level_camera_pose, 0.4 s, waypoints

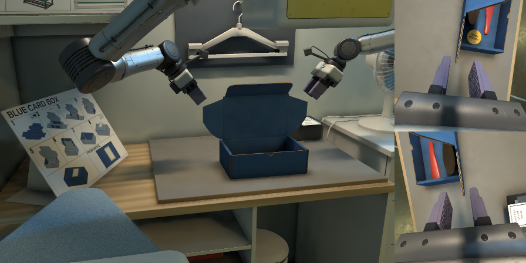R 383 234 1230, -61 79 -5, -15 -6 99, 32. L 2 233 1172, 60 79 13, 15 5 -99, 32. Base. Camera 479, 0 28 96, 100 2 0
R596558557439579495485494599032 L500558543560579513515505401032 B500500500

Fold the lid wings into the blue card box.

R586571557439579493485497599032 L510571546560579512515504401032
